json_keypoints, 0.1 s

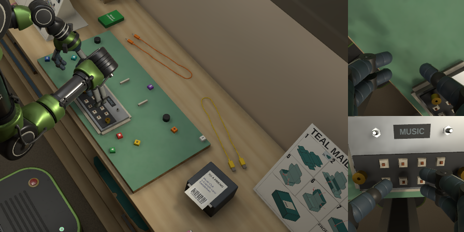R 399 -43 84, 1 -3 -100, 7 -100 3, 33, tips 0 -25 145, 12 24 147, -12 25 147. L 403 123 92, 0 0 -100, 76 -64 0, 33, tips 0 26 146, 12 -25 147, -12 -24 146. Base. Camera -6 -851 1215, 42 42 -80, 80 -60 10
{"right": {"points": [398.0, -38.7, 204.2, 397.5, -16.3, 83.4, 401.3, -69.0, 85.2], "thumb": [0.0, -25.5, 145.4], "index": [11.5, 24.2, 146.7], "middle": [-11.5, 24.8, 147.0]}, "left": {"points": [403.6, 123.3, 212.2, 423.2, 106.4, 92.0, 382.7, 140.6, 92.3], "thumb": [0.0, 25.5, 145.6], "index": [11.5, -24.9, 146.8], "middle": [-11.5, -24.3, 146.5]}, "base": [0.0, 0.0, 0.000]}

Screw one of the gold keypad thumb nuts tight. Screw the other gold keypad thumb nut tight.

{"right": {"points": [397.9, -99.1, 204.3, 383.5, -78.4, 84.0, 414.1, -121.8, 84.6], "thumb": [0.0, -25.6, 145.4], "index": [11.5, 24.4, 146.6], "middle": [-11.5, 25.0, 147.0]}, "left": {"points": [403.4, 55.0, 207.0, 423.0, 37.8, 86.9, 382.7, 71.8, 87.0], "thumb": [0.0, 25.5, 145.8], "index": [11.5, -24.8, 146.8], "middle": [-11.5, -24.8, 147.0]}, "base": [-0.1, 0.0, 0.000]}
